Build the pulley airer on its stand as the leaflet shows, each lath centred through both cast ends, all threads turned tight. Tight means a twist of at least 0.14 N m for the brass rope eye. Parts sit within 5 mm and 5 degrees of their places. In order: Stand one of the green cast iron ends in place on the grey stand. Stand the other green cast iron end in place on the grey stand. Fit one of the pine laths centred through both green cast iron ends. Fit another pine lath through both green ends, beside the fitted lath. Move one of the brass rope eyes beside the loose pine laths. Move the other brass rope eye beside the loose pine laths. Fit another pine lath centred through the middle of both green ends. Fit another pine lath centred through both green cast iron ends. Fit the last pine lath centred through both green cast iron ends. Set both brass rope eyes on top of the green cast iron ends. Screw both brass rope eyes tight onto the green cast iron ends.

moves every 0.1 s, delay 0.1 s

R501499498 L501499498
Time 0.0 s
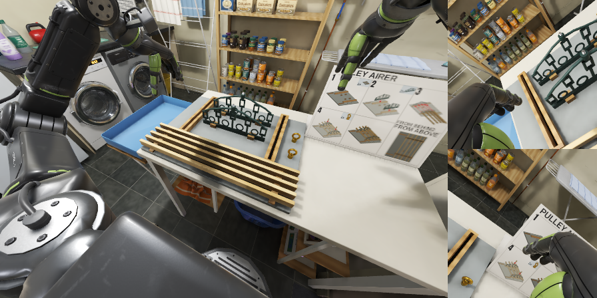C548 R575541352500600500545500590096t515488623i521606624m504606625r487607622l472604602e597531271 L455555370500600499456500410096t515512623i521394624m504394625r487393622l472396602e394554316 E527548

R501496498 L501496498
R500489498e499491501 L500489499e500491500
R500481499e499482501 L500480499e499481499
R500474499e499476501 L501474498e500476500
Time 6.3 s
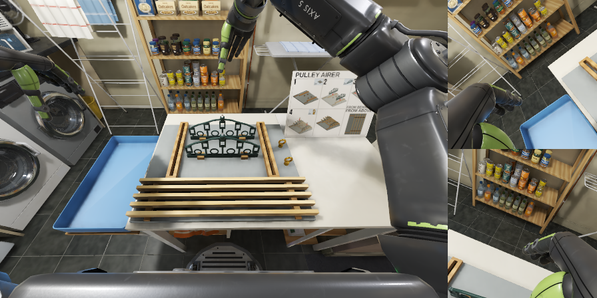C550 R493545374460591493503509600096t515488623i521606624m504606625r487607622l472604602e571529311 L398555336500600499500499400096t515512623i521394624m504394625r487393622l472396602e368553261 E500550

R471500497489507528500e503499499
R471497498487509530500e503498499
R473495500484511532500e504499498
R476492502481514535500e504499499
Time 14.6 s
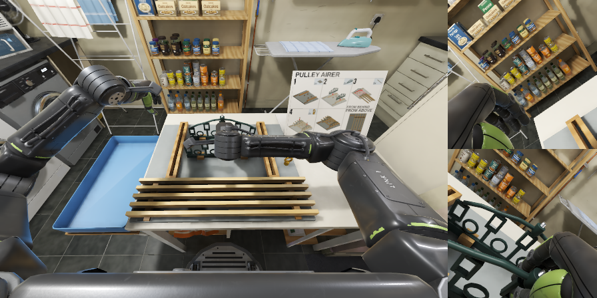C550 R497609351499596528498472596000t514539625i521556625m504553626r487550622l471553610e575574311 L436582371500596528500528404034t515478624i521429625m504429626r488428622l473426609e383571285 E500550

Rt503519491i499490496m501493497l502497499
Rl501497499
Rt503516493m501493496r500499500l500498499
Rt502515494m500492496l500497499
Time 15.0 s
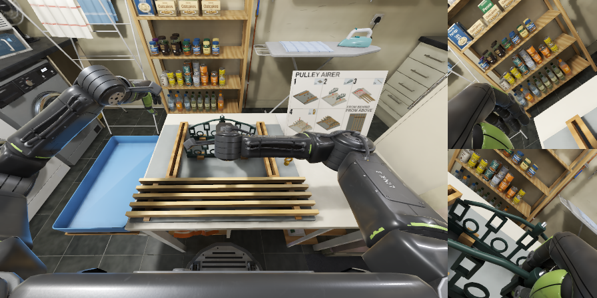C550 R497609351499596528498472596000t515543623i520552624m505552626r488548622l472552610e575574311 L436582371500596528500528404034t515478624i521429625m504429626r488428622l473426609e383571285 E500550

R500495498
R500493498m500493497
R501491499
R501488499
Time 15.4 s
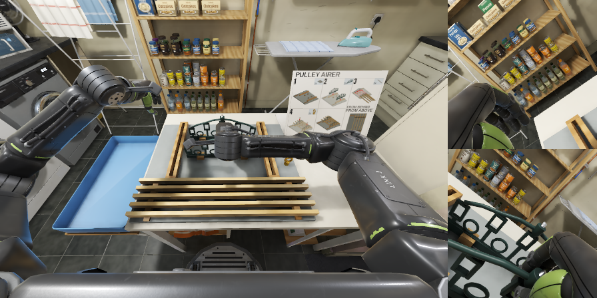C550 R496608351499596528498472596000t515542623i520552624m504552626r488548622l472551610e575574311 L436582371500596528500528404034t515478624i521429625m504429626r488428622l473426609e383571285 E500550

R501482498
R502474498
R505471499500498501500
R510473501500494501500
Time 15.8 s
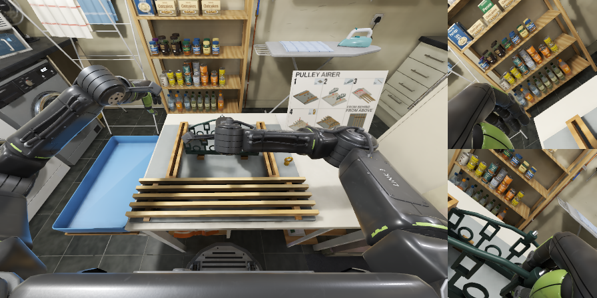C550 R497600351498596528497472596000t515544623i520552624m504549625r488548622l472550609e576570311 L436582371500596528500528404034t515478624i521429625m504429626r488428622l473426609e383571285 E500550

R520480504500487501500t501513495e535487490
R530486507500480501500e553488480
R539493508500474502500e563493468
R543496509501471503500e563494460
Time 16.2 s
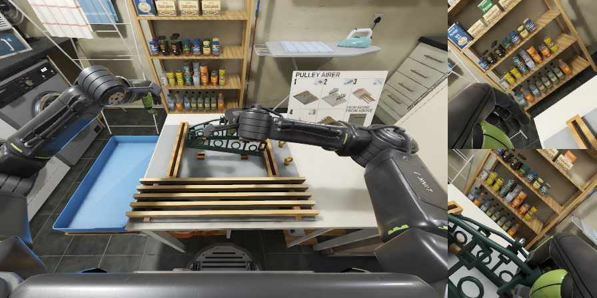C550 R508595354490596527472471592000t516544623i520552624m504549625r488548622l472549609e595566303 L436582371500596528500528404034t515478624i521429625m504429626r488428622l473426609e383571285 E500550

R543497509501470503500t499513494i500492497l501499500e556489458
R541496508501471503500e542486463 L501498499
R536495508501474503500e530485471 L505499500
R530495508501478503500 L511500500
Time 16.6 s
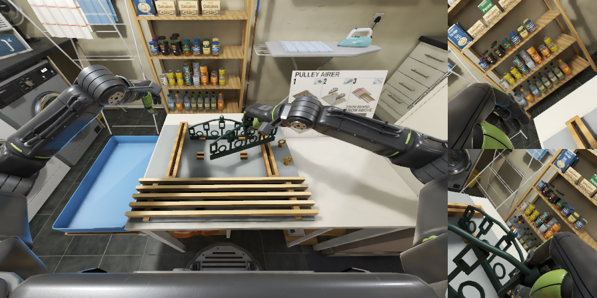C550 R522596357479595522441469575000t516544623i521551624m504549625r488548622l472549609e611563291 L436582371500596528500528404034t515478624i521429625m504429626r488428622l473426609e383571285 E500550

R527495508501480503500t499513495i499494497 L516501501
R525496507501480503500e503511494 L527501503500499500500
R522497506501478502500e496519501 L539502504
R519498505501475502500e490516509 L550503506
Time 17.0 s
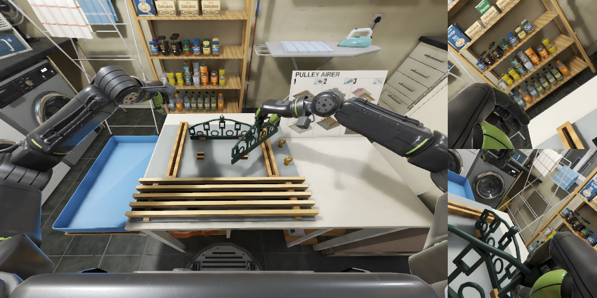C550 R534596361469594514420466550000t515544623i520552624m504549625r488548622l473549609e616564285 L448583373500596527501527404034t515478624i521429625m504429626r488428622l473426609e391572293 E500550

R517497504501474502500 L557504507500500501500
R515496504501473502500t498512495m501495497 L560504507e547500532
R515496503501473502500 L561504507500499500500e549497529
R513497502501474502500 L557505506
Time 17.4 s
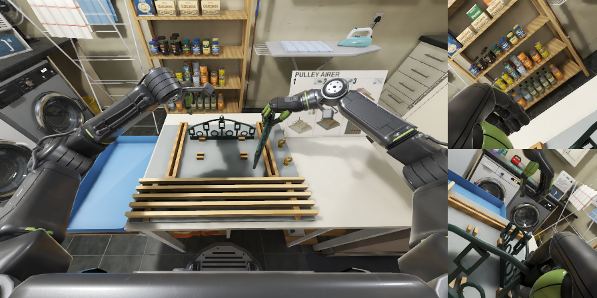C550 R541596363463593503409463515000t515544623i520551624m505549624r488548622l473549609e608568292 L473586376499596527501527404034t515478624i521429625m504429626r488428622l473426609e409573306 E500550

R511498502501477501500m500497498l500499500 L552508505
R507498501500483501500 L542510504
R504498500500489500500 L532512503
R501498498t498511495l501499499 L522512501500500500500
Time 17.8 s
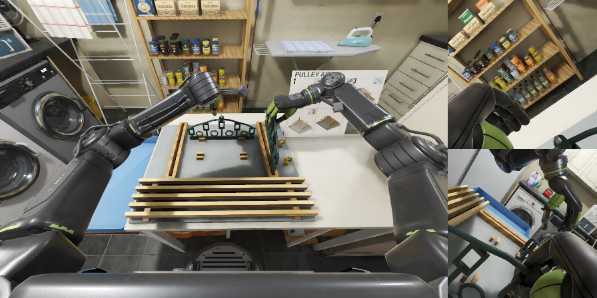C550 R545597364460592494409460491000t515544623i520551624m504549624r488548622l472549610e599568299 L492590379499596527501527404034t515478624i521429625m504429626r488428622l473426609e426574311 E500550

L514508500
R499497498 L507504499
Rt497511496i500494498
L499499499
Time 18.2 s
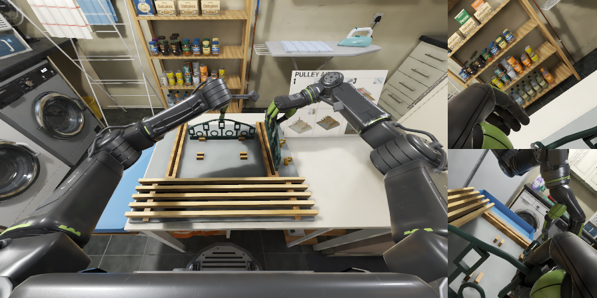C550 R545597364461592493409461490000t515544623i520551624m504549624r488548622l473549609e598568300 L497593379498596527501527404034t515478624i521429625m504429626r488428622l473426609e430575312 E500550

Rl500499500
hold
hold
hold
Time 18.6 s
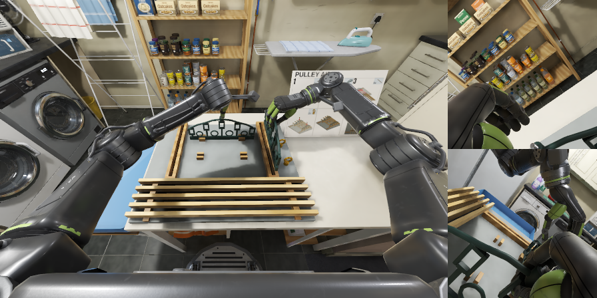C550 R545597364461592493409461490000t515543623i520551624m504549624r488548622l472549609e598568300 L497593379499596527501527404034t515478624i521429625m504429626r488428622l473426609e430575312 E500550

R498495498 L497498498
R497495497500499499500
hold
hold
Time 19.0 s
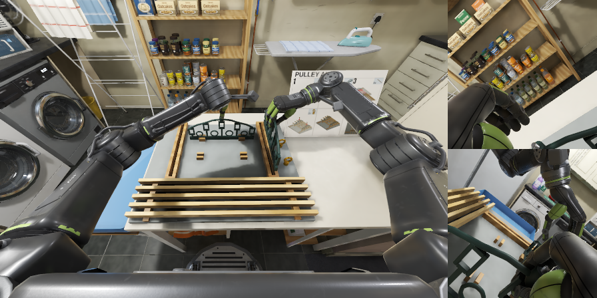C550 R545597364462592493408461490000t515543623i520551624m504549624r488548622l472549609e598568300 L496593379499596527501527404034t515478624i521429625m504429626r488428622l473426609e429575312 E500550

hold
R500497499500500501500 L499504499
R500498500500499502500 L499511499
R500500500500497503500 L498519498
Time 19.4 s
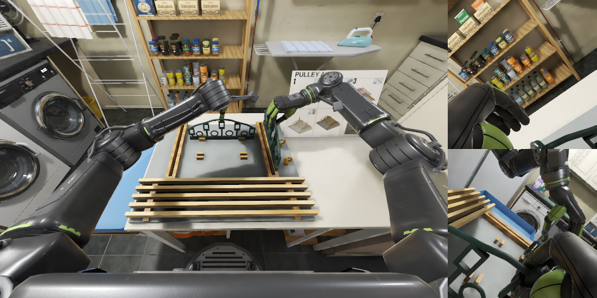C550 R545597364460592493409460489000t515543623i520551624m504549624r488548622l472548609e597568301 L496595379499596527501527404034t515478624i521429625m504429626r488428622l473426609e429577312 E500550

R500500500500496504500 L498524498e497511496
R500500500500497503500 L499526499e497511495
R499499500500498502500 L499525499t500496500i500504500m500506499r500505500l500504500
L499519498
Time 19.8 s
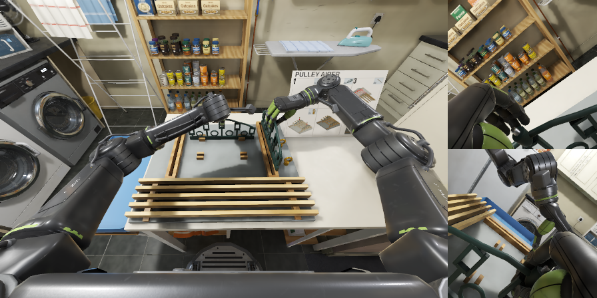C550 R545599365456589491412455485000t515543623i520551624m504549624r488548622l472549609e594569302 L496607379499596527501527404032t515477624i521430625m504430626r488429622l473427609e428582309 E500550

L499513498i500504500m500506499r500505500l500504500
Rl501499499 L499505499t500497500i500504500m500505500r500505500l500505500
R500496498 L499501499t500497500i500504500m500504500r500505500l500505500
Lt500497500i500504500m500504500r500505500l500505500
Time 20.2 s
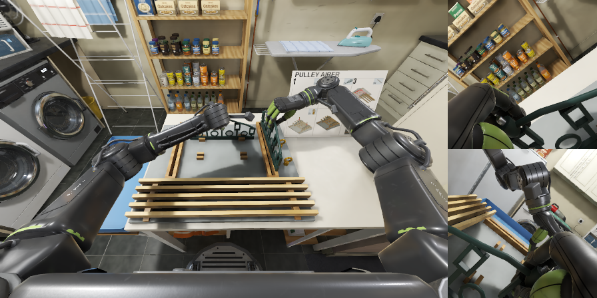C550 R545599365456589491412455485000t515543623i520551624m504549624r488548622l472548609e594569303 L496611379499596527501527404021t515473624i521435625m504438625r488436622l472433609e428584309 E500550

Lt500497500i500504500m500505500r500505500l500506500
Lt500497500i500504500r500505500l500505500
Lt500496500i500504500m500505500r500505500l500506500
Lt500496500i500505500m500505500r500506500l500506500
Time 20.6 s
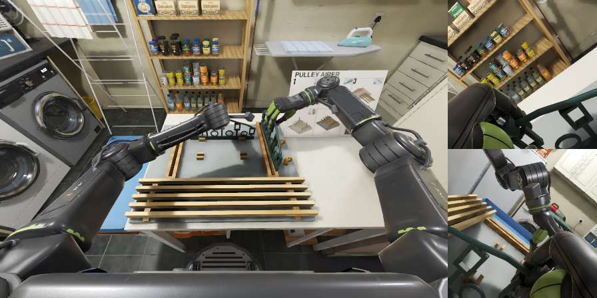C550 R545599365456589491412455485000t515543623i520551624m504549624r488548622l472548609e594569303 L496611379499596527501527404013t516469624i521440625m504442625r488442622l472439609e428584309 E500550

Rl500499500 Lt499496500i500505500m500501500r500506500l500506500
Lt499496500i500505500m500499500r500505500l500506500
Lt500496500i500505500
Lt500496500i500505500
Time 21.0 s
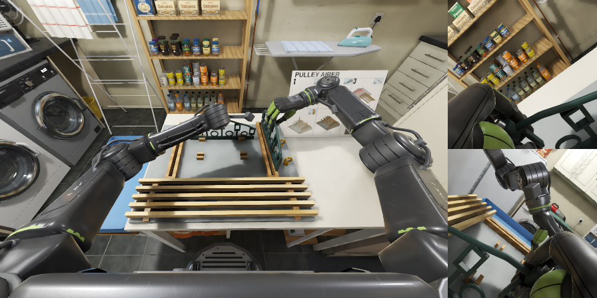C550 R545599365456589491412455485000t515543623i520551624m504549624r488548622l472548609e594569303 L496611379499596527501527404005t514465624i521446626m504443625r488449622l472446610e428584309 E500550

Lt501495500m500499500
Lt501495500
Lt501495500
Lt501497499i500503499m500501500r500503500l500501500
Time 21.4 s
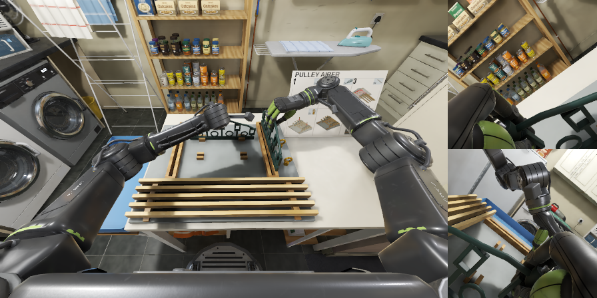C550 R545599365456589491412455485000t515543623i520551624m504549624r488548622l472548609e594569303 L496611379499596527501527404001t514461625i521448626m504442625r488449622l472447610e428584309 E500550

Lt502490496i499507497m500503499
L499497498t502486494i499510496m500504498l501502499
L499494498t502487495l501502499
L500491498t502488495m500502499l501502499
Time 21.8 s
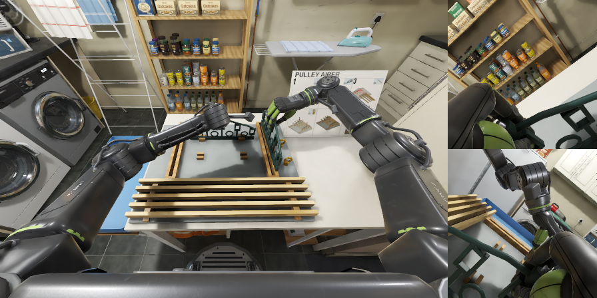C550 R545599365456589491412455485000t515543623i520551624m504549624r488548622l472548609e594569302 L496611379498596526501526404000t515459623i521449626m504446624r488452622l472448609e428584308 E500550

Rl501499499 L500487498t502486495i499511496m500502500
L500481498t502484494i499512495
L498475498501501499500t502483493m500502499
L495469497501503499500l500501500
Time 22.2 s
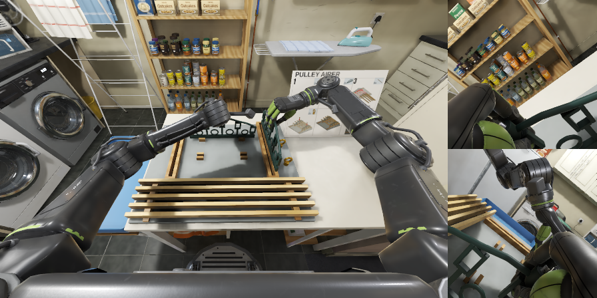C550 R545599364456589491412455485000t515543623i520551624m504549624r488548622l472548608e594569302 L496605379499596527501527404000t515459623i521450625m504448624r488452622l473448609e428582309 E500550

L489471495500506500500
L479478493500513499500e469491495
L469487490500521498500e450495485
L461492487501526498500e442497476
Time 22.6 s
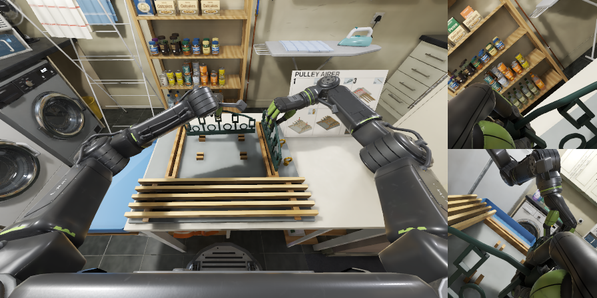C550 R545599364456589491412455485000t515543623i520551624m504549624r488548622l472548608e594569302 L489597376505596527483527405000t515458623i521450625m504448623r488452622l472448609e415578306 E500550

L458495485501529498500t502485494l500502499e442496470
L458496485501530497500e446492468
Ri500493497 L458497486501530497500
L459496487501530497500
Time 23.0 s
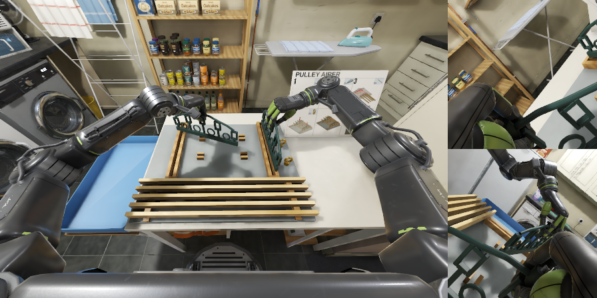C550 R545598364456589491412455485000t515543623i520551624m504549624r488548622l472548608e595569302 L472597371519596523446529421000t515458623i521450625m504448623r488452622l472449609e393575293 E500550

L461495488501529497500
L465495490501529497500
L472496492500528497500
L478497494500528497500
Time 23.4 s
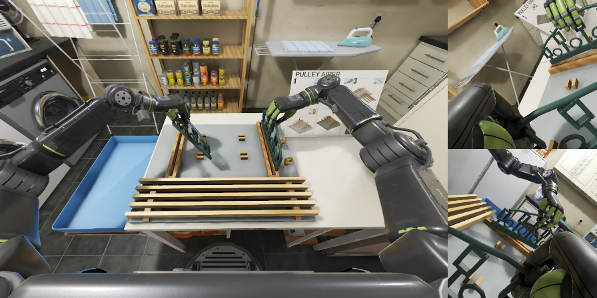C550 R545598365456589491412455485000t515543623i521551624m504549624r488548622l472548608e595569302 L458597367530595513420532450000t515458623i521450625m504448623r488452622l472449609e386574287 E500550

L483497494501528497500
L484497494501528497500
L485496495500527497500
L487497495500525497500
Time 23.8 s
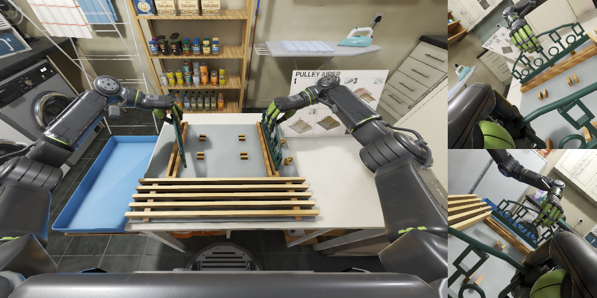C550 R545598365456589491412455485000t515543623i521551624m504549624r488548622l472548608e595569302 L451597365537593501408536486000t515458623i521450625m504448623r488452622l472449609e392575293 E500550

L489498495500521498500
L492499495500514499500l502501500
L496499496500508500500
L498498497500504500500
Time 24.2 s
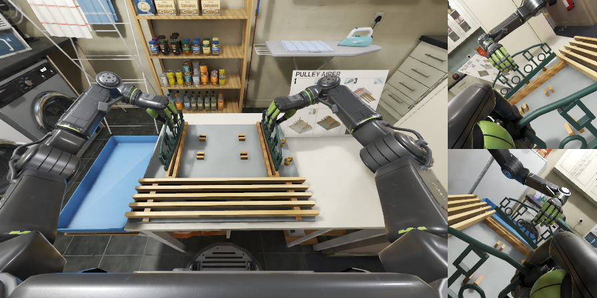C550 R545598364456589491412455485000t515543623i521551624m504549624r488548622l472548608e595569302 L448598363538592494408539507000t515458623i521451625m504448623r488452622l473449609e398574298 E500550

hold
L500497498
hold
hold
hold
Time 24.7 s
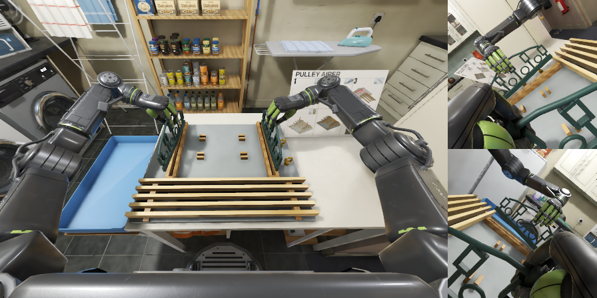C550 R545598364456589491412455485000t515543623i521551624m504549624r488548622l472548608e595569302 L448598363538592493408539508000t515458623i521451625m504448623r488452622l473449609e399573299 E500550

hold
L501497498
hold
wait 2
L500496498500499501500l500501499
